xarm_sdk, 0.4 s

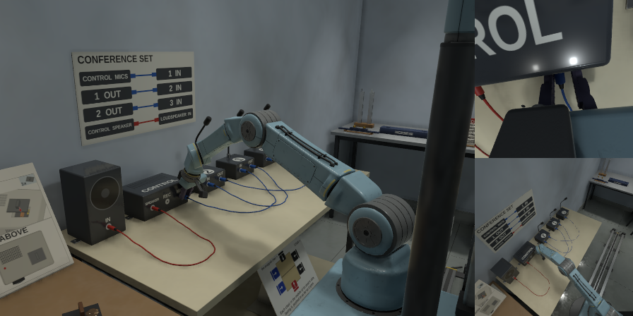R 801 -146 47, 43 0 -90, 0 -100 0, 24. Base. Camera -127 803 568, 56 -78 -27, -81 -58 0
arm.set_servo_cartesian([801.5, -145.9, 46.8, 179.7, -25.7, 0.3])
arm.set_gripper_position(280)
base.move(0.0, 0.0, 0.0)

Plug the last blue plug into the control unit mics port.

arm.set_servo_cartesian([792.7, -144.4, 61.5, 179.7, -25.8, 0.3])
base.move(0.0, -0.2, 0.0)
